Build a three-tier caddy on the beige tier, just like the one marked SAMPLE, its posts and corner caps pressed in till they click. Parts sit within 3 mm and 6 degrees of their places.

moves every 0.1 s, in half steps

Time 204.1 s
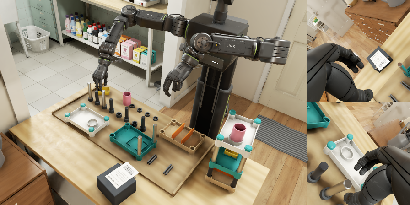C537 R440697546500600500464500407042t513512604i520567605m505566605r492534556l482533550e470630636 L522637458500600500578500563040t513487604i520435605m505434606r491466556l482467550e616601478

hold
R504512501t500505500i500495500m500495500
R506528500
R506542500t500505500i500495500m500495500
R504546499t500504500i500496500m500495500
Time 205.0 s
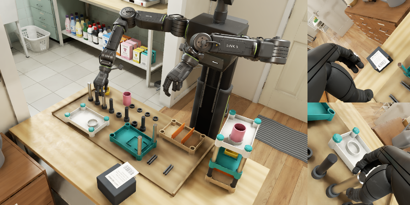C537 R440707546500600500464500407023t513520604i520557605m505556605r492534556l482533550e469632633 L522637458500600500578500563040t513487604i520435605m505434606r491466556l482467550e616601478

Rt500504500i500496500m500495500
Rt500504500i500496500m500494500
Rt500504500i500496500m500494500
Rt499500500i500496501m500499500
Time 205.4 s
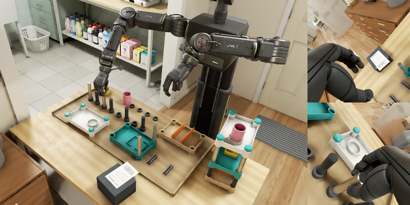C537 R440707546500600500464500407015t513524605i520552605m505550606r492534556l482533550e469632633 L522637458500600500578500563040t513487604i520435605m505434606r491466556l482467550e616601478

Ri500496500m500500499
R502496501i500495500
R502480501t500503499i500498499m500498499
R503462499t501509498i499497499m500495499r500500499l501500499
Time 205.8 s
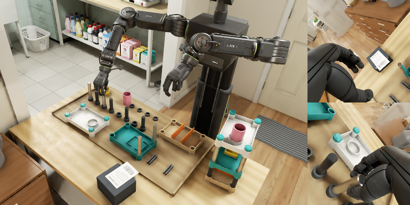C537 R440706546500600500464500407014t512522605i520549606m505550605r492534556l482533550e469632633 L522637458500600500578500563040t513487604i520435605m505434606r491466556l482467550e616601478

R506452494t502512497i499497498m500494498r500500497l501500498
R510450484
R517450457i499496499l501500498
R523452432r500500498l501500498
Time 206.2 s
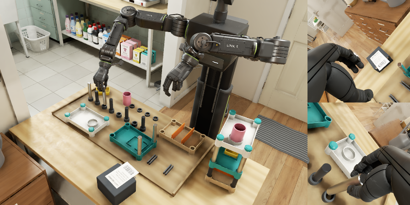C537 R441698543500600500464500407012t513524604i520550605m506549606r492534553l482533548e469631633 L522637458500600500578500563040t513487604i520435605m505434606r491466556l482467550e616601478

R529454408t500509498i499495499m499495498r500500498
R533458397
R535460389r500500498l500500498
R536464388
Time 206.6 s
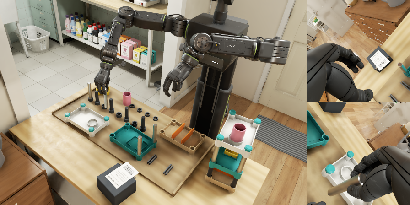C537 R446691526500600500464500407012t513524605i520549606m505549606r492534551l483533546e466627619 L522637458500600500578500563040t513487604i520435605m505434606r491466556l482467550e616601478

R538468388
R538472388t501510497r500500498l500501498
R538476388t501511497i499495498m500494497
R536480388t501513497i499494498r500501498
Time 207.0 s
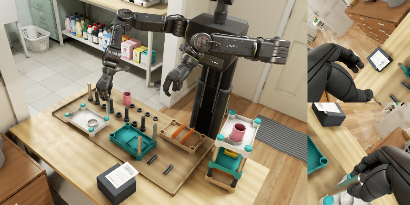C537 R452686506500600500464500407012t513524604i520549606m505549605r492534549l482534544e466624601 L522637458500600500578500563040t513487604i520435605m505434606r491466556l482467550e616601478

R535484391m500493497l500501499e523496389
R532490399e528496398
R527500420t500513496r499501499
R520508446
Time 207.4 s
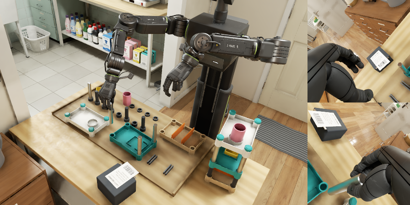C537 R457684487500600500464500407012t513525605i520549605m506549605r492535548l482535543e471624583 L522637457500600500578500563040t513487604i520435605m505434606r491466556l482467550e617600478

R511508474
Rt501511497i499495498m499494497r500501499
Rt500509498i499496499m499495498
R501498503r500501500
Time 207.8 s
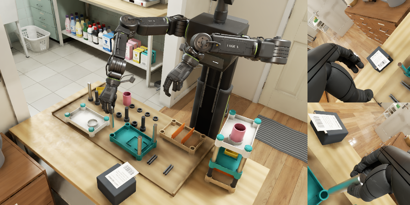C537 R458686484500600500464500407012t513525605i520549605m505549605r491536547l482535543e472624579 L522637458500600500578500563040t513487604i520435605m505434606r491466556l482467550e617600478

hold
R502502501
R503516499499500502500
R503534499501500503500
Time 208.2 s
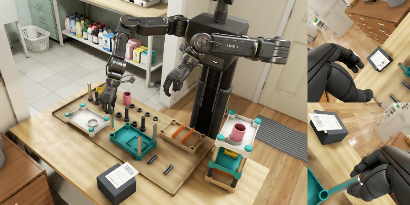C537 R458686484500600500464500407012t512524605i520549606m505549606r491536547l482535543e472625579 L522637457500600500578500563040t513487604i520435605m505434606r491466556l482467550e617600478

R503550499
R502556501
R502546501
R504534501
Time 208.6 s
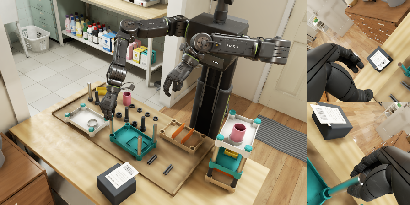C537 R458696483499600501464500407012t512524605i520549606m505549606r491536547l482535543e473630577 L522637457500600500578500563040t513487604i520435605m505434606r491466556l482467550e617600478

R503520503
R503514503
R501510503
R502512501
